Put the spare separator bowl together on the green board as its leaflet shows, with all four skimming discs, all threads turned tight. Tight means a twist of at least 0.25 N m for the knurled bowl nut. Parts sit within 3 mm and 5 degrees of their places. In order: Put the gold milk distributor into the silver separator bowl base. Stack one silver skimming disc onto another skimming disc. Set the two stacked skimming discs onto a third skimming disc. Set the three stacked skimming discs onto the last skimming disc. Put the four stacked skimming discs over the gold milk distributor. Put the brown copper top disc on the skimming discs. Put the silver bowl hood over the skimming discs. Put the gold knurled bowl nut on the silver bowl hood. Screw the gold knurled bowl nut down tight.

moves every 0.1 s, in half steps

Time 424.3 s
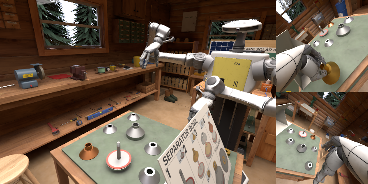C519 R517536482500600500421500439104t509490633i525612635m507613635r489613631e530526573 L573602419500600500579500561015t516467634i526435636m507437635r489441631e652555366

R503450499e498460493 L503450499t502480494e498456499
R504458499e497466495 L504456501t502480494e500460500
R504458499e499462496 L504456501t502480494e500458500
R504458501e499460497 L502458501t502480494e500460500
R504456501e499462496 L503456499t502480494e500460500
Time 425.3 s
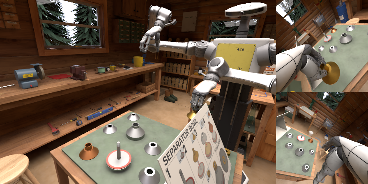C519 R517512482500600500421500439104t509490633i525612635m507613635r489613631e530503573 L573578419500600500579500561015t516467634i526435636m507437635r489441631e652532366

R504452501e499458496 L503452499t502481494e500454500
R504454499e499458496 L503454499t502480494e500456500
R503456499e497458495 L504454499t502480494e500456500
R504456499e499460496 L504454499t502480494m500505498e500458500
R504458499e497462495 L504456501t502480494e500460500
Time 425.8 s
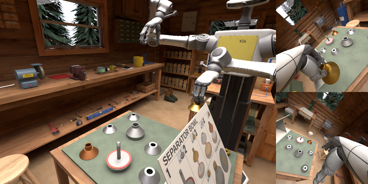C519 R517500482500600500421500439104t509490633i525612635m507613635r489613631e530491573 L574566418500600500579500561015t516467634i525435636m507437635r489441631e652521366

R504456499e497462495 L502456501t502480494e500458500
R504456501e499460497 L502456501t502480494e500456500
R504464501e500462500 L504464499t502480494e502460501
R504474499e498474499 L504474499t502480494e502472501
R504486499e499488496 L504484499t502480494e502486501
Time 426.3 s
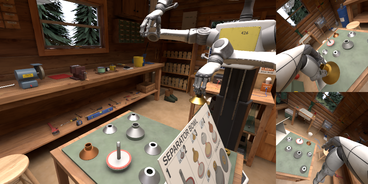C519 R517490482500600500421500439104t509490633i525612635m507613635r489613631e531481574 L574556418500600499579500561015t516467634i525435636m507437635r489441631e652511366

Lt502480494e500496500
Lt502480493
L502496501t502480493
Lt502480493
Lt502480494
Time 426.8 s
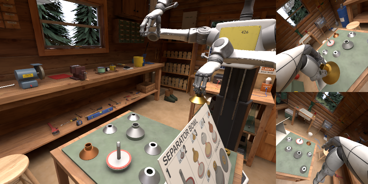C519 R517490482500600500421500439104t509490633i525612635m507613635r489613631e530481574 L573556418500600500579500561015t516467634i525435636m507437635r489441631e652510366

Lt502480494 B502498498
Lt502480494 B507494492
Lt502480494 B515487483
Lt502480494 B523480473
Lt502480494 B529473465
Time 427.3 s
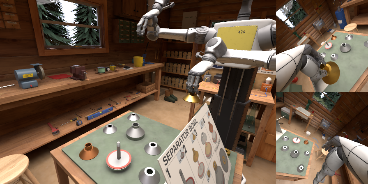C519 R512489488499600500419499441104t509490633i525612635m507613635r489613631e526481580 L566555422499600500581501558015t516467634i525435636m507437635r489441631e637510368

Lt502480493 B535467458
Lt502480493 B541462452
Lt502480494 B544458446
Lt502480494 B547455443
Lt502480494 B548454441
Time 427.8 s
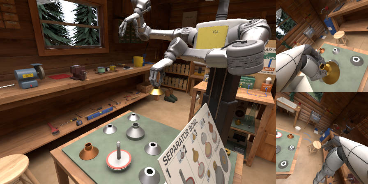C519 R478490525499600500409500458104t509490633i525612635m507613635r489613631e512481611 L518555450500600500591500542015t516467634i525435636m507437635r489441631e582510382

Lt502480494 B548454441
Lt502480494 B547454442
Lt502480493 B545457445
Lt502480493 B542461449
Lt502480494 B538465455
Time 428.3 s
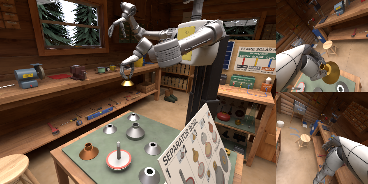C519 R454490567500600500403500476104t509490633i525612635m507613635r489613631e503481648 L479556486500600499597500524015t516467634i525435636m507437635r489441631e524510409

Lt502480494 B532471463
L506496494t502480494 B525477470
L506496494502500501500t502480494 B518484478
Lt502480494 B510491488
Lt502480493
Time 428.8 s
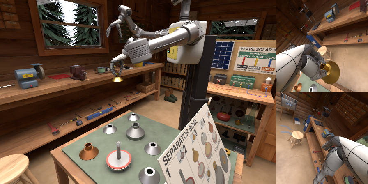C519 R443490595500600500401500488104t509490633i525612635m507613635r489613631e501481666 L458556511500600500599500512015t516467634i525435636m507437635r489441631e499510425

Lt502480493
Lt501480493
Lt501480494
Lt501480494
Lt501480494
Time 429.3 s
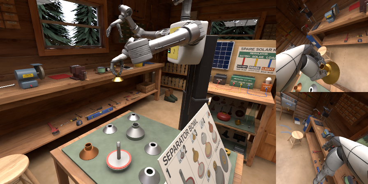C519 R443489594500600500401500488104t509490633i525612635m507613635r489613631e501481666 L459555511500600500599500512015t516467634i525435636m507437635r489441631e499510426

Lt501480494
Lt501480494
Lt501480493
Lt501480493
L503500491500498500500t501480493
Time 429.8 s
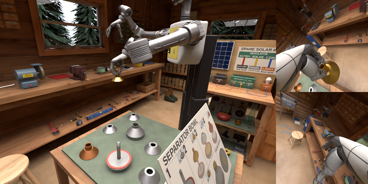C519 R443489594500600500401500488104t509490633i525612635m507613635r489613631e501481666 L459555511500600500599500512015t516467634i525435636m507437635r489441631e499510426

L503504473500496500500t501480494
L504508451500494500500t501480494
L508512425500492500500t501480494
L509518404500490500500t501480494e555496430
L510522394500488500500t501480494e566492423
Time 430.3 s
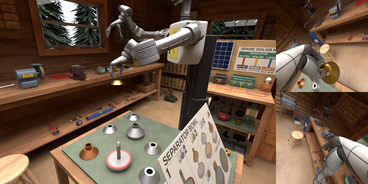C519 R443490595500600500401500488104t509490633i525612635m507613635r489613631e501481666 L459559496500600500598500518015t516467634i525435636m507437635r489441631e508511414

L509522391500488500500t501480493e572488425
L509522391500488500500t501480493e575484428
L511522392500488500500t501480493e577484433
L514522391499488502500t501480494e579482440
L516520391499486502500t501480494e579480447
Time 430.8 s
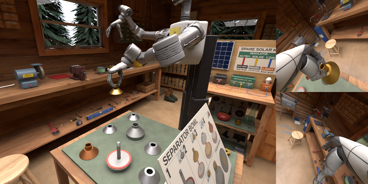C519 R443490594500600500401500488104t509490633i525612635m507613635r489613631e501481666 L462566467500600500596500529015t516467634i525435636m507437635r489441631e529507395

L516520389500486500500t501480494e577476454
L516520389500486500500t501480494m499504498e573468459
L516520391500486500500t501480493e568468466
L519520393500484500500t501480493e567468470
L519520393499484502500t501480493e566470474
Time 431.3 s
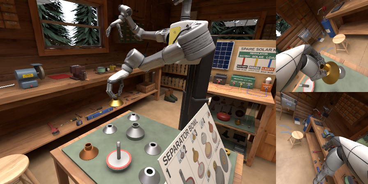C519 R443489594500600500401500488104t509490633i525612635m507613635r489613631e501481666 L465571440500600501592500540015t516467634i525435636m506437635r489441631e549499384

L522518391499486502500t501481494e560468480
L521516393500488500500t501481494
L522518391500488500500t501481494
L523518394500488500500t501481493
L523516394497488501500t501481494
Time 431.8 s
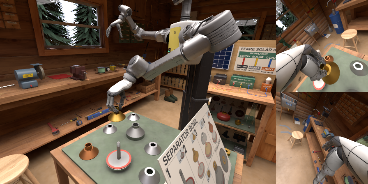C519 R443489594500600500401500488104t509490633i525612635m507613635r489613631e501481666 L471577411500600501586500551015t516467634i525435636m506437635r489441631e565490380

L522516391497488501500t501481494
L522516396500488500500t500481494
L522516402500490500500t500481494e517484499
L517512417499492502500t500481494e511488499
L513508437497492501500t500481494
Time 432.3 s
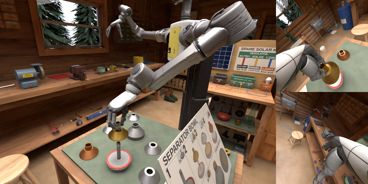C519 R443489594499600500401500488104t509490633i525612635m507613635r489613631e501481666 L476583381500600501580500559015t516467634i525435636m506437635r489441631e572485379

L510504463497494501500t500481494
L506498483500496500500t500481494
L503496497500498500500t500481494
Lt500481494
Lt500481494
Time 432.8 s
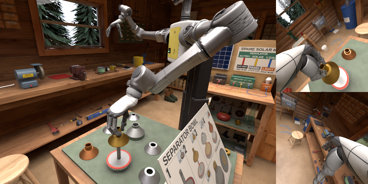C519 R443489594500600500401500488104t509490633i525612635m507613635r489613631e501481666 L477584376500600501579500562015t516467634i525435636m506437635r489441631e573485379

Lt500481494
Lt500481494
L503496505t500481494
L502496507t500481494
Lt500481494
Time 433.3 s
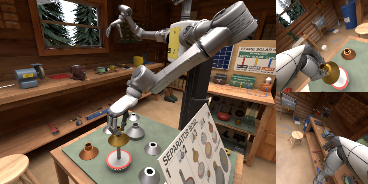C519 R443489594500600500401500488104t509490633i525612635m507613635r489613631e501481666 L477584377500600501578500562015t516467634i525435636m506437635r489441631e573485379

Lt499481494
Lt499481494
Lt499481494
L501500503499500502500t499481494
L501508504497500503500t499481494
L501520504t499481494
L503528503t499481494
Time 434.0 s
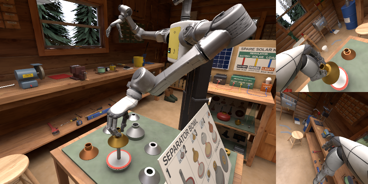C519 R443489594500600500401500488104t509490633i525612635m507613635r489613631e501481666 L477587377498600499578502562015t516467634i525435636m506437635r489441631e572488379

L504530501t499481494
L502530501t499481494
L501524503t499481494
L501512503t499481494
L501506503t499481494i498515494
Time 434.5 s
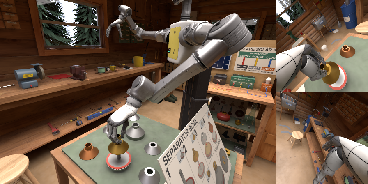C519 R443489594500600500401500488104t509490633i525612635m507613635r489613631e501481666 L477594377498600499578502562015t516467634i525435636m506437635r489441631e571494380

L504506501t499481494
L504516501t498481494
L501528503t498481494
L501534503t498481494m501503499
L501534503t498481494
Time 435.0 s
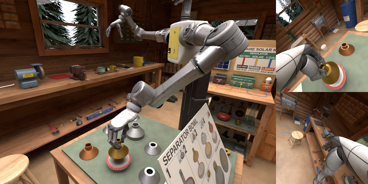C519 R443489594500600500401500488104t509490633i525612635m507613635r489613631e501481666 L477601377499600499578502562015t516467634i525436635m506437635r489441631e570499380

L502534501t498481494
L503534503t498481494e485528506
L503526503t498481494
L502514501t498483495i498512496
L503506503t499493498i499505498m500501499
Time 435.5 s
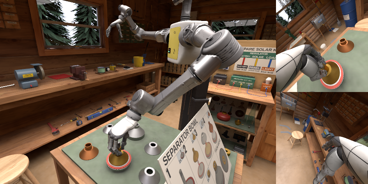C519 R443489594500600500401500488104t509490633i525612635m507613635r489613631e501481666 L477609377498600499578502562015t516467634i525436635m507437635r489441631e568505381

Lt500501500i500499500m500499500
Lr500499500
Lt500501500r500498500
L502498501t500501500i500500499m500499500r500498500
Lt500502500i500498500m500498500r500497500
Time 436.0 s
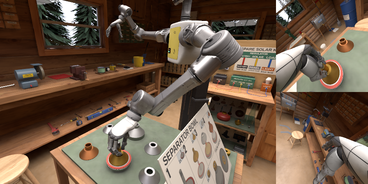C519 R443489594500600500401500488104t509490633i525612635m507613635r489613631e501481666 L477609377498600499578502562019t515469634i526433636m507435636r489440631e568505381

Lt499506500i499493500m500492500r500493500
Lt499508500i499490500m500489500r500490500
Lt499505500r500490500
Lt500501500r500490500
Li500499500
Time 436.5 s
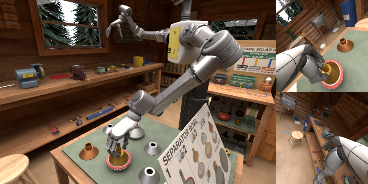C519 R443489594500600500401500488104t509490633i525612635m507613635r489613631e501481666 L477609377498600499578502562037t514476634i525423635m507423636r489427631e568505381

hold
hold
L501486503
L501470503
L502446501
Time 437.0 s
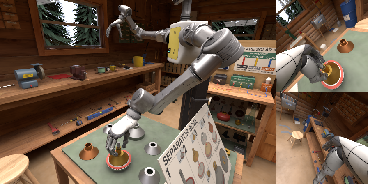C519 R443489594500600500401500488104t509490633i525612635m507613635r489613631e501481666 L477607377498600499578502562036t514476634i525423635m507423636r489423631e569503381

L504430499500498500500t500498500i500501500m500502500r500502500
L508442501499488502500t501494500i500505500m500506500r500505500
L513466498497478501500i500508500r500505500
L520488492497470503500t501495500i500504500m500506500r500505500
L526498486495466503500t501496500i500505500m500505500r500505500
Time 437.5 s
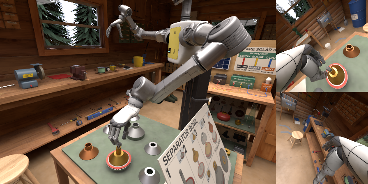C519 R443489594500600500401500488104t509490633i525612635m507613635r489613631e501481666 L479595376497600498571504570025t515470634i525429635m507429636r489428631e571496380

L530504480494464504500i500504500r500504500
L533508477492464504500t500501500i500501500m500501500r500503500e497512501
L536512474492464504500t500494499i500503499m500503499
L537512472492464504500t500499500i500501500m500501500
L537514470491464503500t500499500m500501500
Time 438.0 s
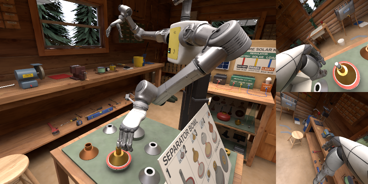C519 R443489594500600500401500488104t509490633i525612635m507613635r489613631e501481666 L488598369495599490541511591015t516465634i525434635m507434635r489433631e572499380

L538516469489464502500t500493498i499504499m500502499
L539518471491464501500t500499500i500501500m499500500
L541518472491464501500i500499500m500499500
L545520473489466501500
L544520477489466501500
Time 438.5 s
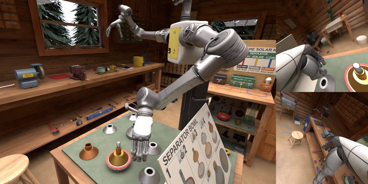C519 R443489594500600500401500488104t509490633i525612635m507613635r489613631e501481666 L499603360498598481509519598014t516464634i525434635m507434635r489433631e572505381

L544522481490464499500t500501500e487532508
L544524483490464499500e482530509
L540526488492466497500
L535526495494470498500
L525522500496476499500
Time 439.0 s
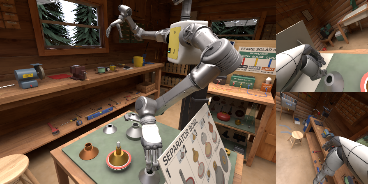C519 R443490594500600500401500488104t509490633i525612635m507613635r489613631e501481666 L510610356505596474479526594015t516465634i525434635m507434635r489433631e570513383

L515518501496482499500
L506508500
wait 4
L502498501
hold
hold
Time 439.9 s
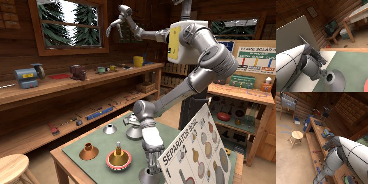C519 R443489594500600500401500488104t509490633i525612635m507613635r489613631e501481666 L511612356508596473472528592015t516465634i525434635m507434635r489433631e569516384

L501514503
L500528506502498501500
L500530506
L501526504500500500500
L504520501
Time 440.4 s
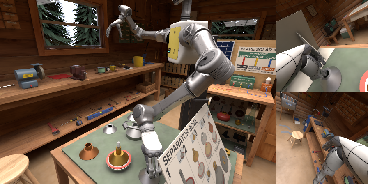C519 R443489594500600500401500488104t509490633i525612635m507613635r489613631e501481666 L511618357508596474471527592015t516465634i525434635m507434635r489433631e568521386

L504514499
L503508497
L503506499m500501500r500502500
L502504501t501497500i500503500m500505500r500505500
L502504501r500505500
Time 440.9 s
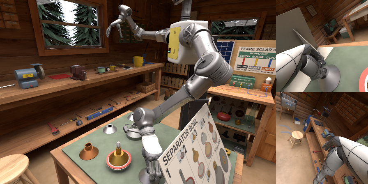C519 R443489594500600500401500488104t509490633i525612635m507613635r489613631e501481666 L511621356508596474471527592013t516464634i525434635m507435635r489435631e567523387

Lt500497500i500504500m500505500r500505500
Lt500500501i500504501m499500500r500505500
Lt500502501r500505500
Lt500499500i500500499m500502500
Lt501494498i500502498m500503499
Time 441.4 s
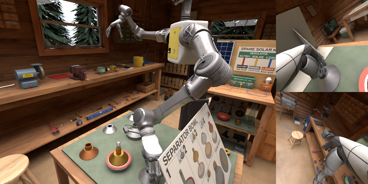C519 R443489594500600500401500488104t509490633i525612635m507613635r489613631e501481666 L511622356508596474471528592009t516463635i525438636m506438635r489443632e567523387

hold
hold
Lt500496499i499503499m500503499
Lt500495498
L502492501t500494498
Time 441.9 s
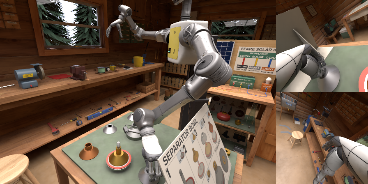C519 R443489594500600500401500488104t509490633i525612635m507613635r489613631e501481666 L511622356508596474471528592006t517461634i524439635m506439635r489444631e567523387

L502486501t500494498i500504499m500504498
L502478501t500493498
L503472505t500493498
L505470523498506499500t500493498i499503499m500503499
L509472543498512499500t500493498e504482493
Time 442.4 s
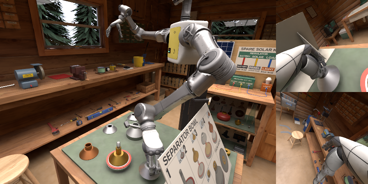C519 R443489594500600500401500488104t509490633i525612635m507613635r489613631e501481666 L512616359508596473474528592005t517461634i525439635m506440635r489444631e569520385

L513474568496518499500t500492498e506486494
L516474584492524499500t500491498i499504499e509496497
L518476597490528499500t500491497m500504498e510508501
L519478599490526499500t500491497e504516506
L519484595492520499500t500492497e497526509
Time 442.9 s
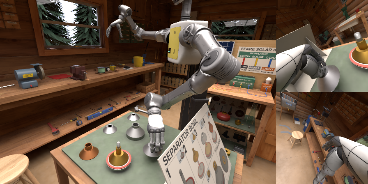C519 R443489594500600500401500488104t509490633i525612635m507613635r489613631e501481666 L516609382501593464495536593005t517460634i524440635m507440635r489444631e572519384

L515492587494514498500t500492497
L511500569496506499500t500491497
L509502549498502499500t500491497
L506500525t499491497
L503500509t499491497
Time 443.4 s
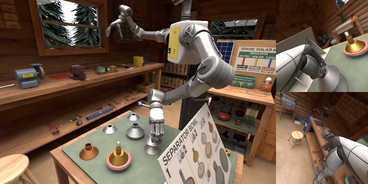C519 R443490594500600500401500488104t509490633i525612635m507613635r489613631e501481666 L517609395500593462500538593005t517461634i524440635m507440635r489444631e571526387

Lt499491497
Lt499491497
L502500501t499491497
L503514505501500503500t499491497
L503530509503502503500t499491497
L504536508t499491497
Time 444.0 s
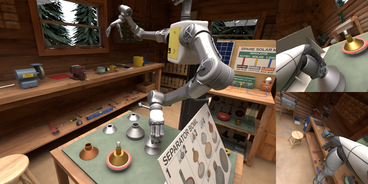C519 R443490594500600500401500488104t509490633i525612635m507613635r489613631e501481666 L517613396499593463499537593005t517461634i524440635m507440635r489444631e571528388

L503532503t499491497e493516508
L503526499t499491498e491512508
L501520498t499494498i500503499m500503499
L503514499t500498500i500501500m500501500
L503510499t500501500i500499500m500499500
